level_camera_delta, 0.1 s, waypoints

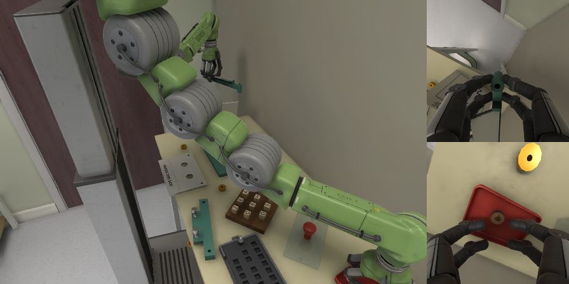R 361 685 355, 10 98 16, -86 0 51, 34, tips 18 -25 131, 18 25 131, -18 24 130, -18 -24 130. L -28 505 1305, 0 100 0, 67 0 74, 11, tips 19 13 145, 18 -14 145, -18 -14 145, -18 13 146. Base. Camera 1514, -2 57 82, 100 4 0

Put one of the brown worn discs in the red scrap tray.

R500498500501499500499t500499500i500500500m500501501r500500500 L500499500499500500489t500472484i501542472m501546462r501454464 B500500500
